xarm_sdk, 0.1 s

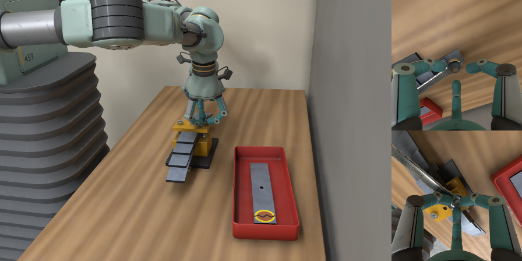R 502 90 937, -5 11 -99, 43 -89 -12, 16, tips 0 -18 134, 13 8 132, -13 8 132. L 468 267 937, -2 8 -100, -10 99 9, 39, tips 0 27 132, 27 -15 133, -20 -12 130. Base. Camera 698 -824 1368, -21 87 -44, 98 21 -4
right.set_servo_cartesian([501.5, 90.5, 936.6, -173.1, -0.1, 25.6])
right.set_gripper_position(98)
right.move_thumb(0.0, -18.0, 134.1)
right.move_index(13.3, 7.6, 132.4)
right.move_middle(-13.1, 7.9, 131.7)
left.set_servo_cartesian([468.3, 266.9, 936.6, 175.0, -0.9, -174.1])
left.set_gripper_position(232)
left.move_thumb(0.0, 27.3, 131.9)
left.move_index(27.5, -14.6, 133.3)
left.move_middle(-20.3, -12.1, 130.5)
base.move(0.0, 0.0, 0.0)

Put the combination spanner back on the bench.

right.set_servo_cartesian([501.3, 89.8, 931.0, -172.9, 0.1, 25.6])
right.set_gripper_position(125)
right.move_thumb(0.0, -16.9, 133.0)
right.move_index(16.3, 10.6, 135.4)
right.move_middle(-17.1, 10.9, 136.7)
left.set_servo_cartesian([467.3, 266.3, 935.1, 175.1, -1.0, -173.9])
left.set_gripper_position(237)
left.move_thumb(0.0, 27.4, 132.0)
left.move_index(25.4, -14.5, 133.0)
left.move_middle(-24.1, -13.6, 132.1)
base.move(0.1, 0.1, 0.0)
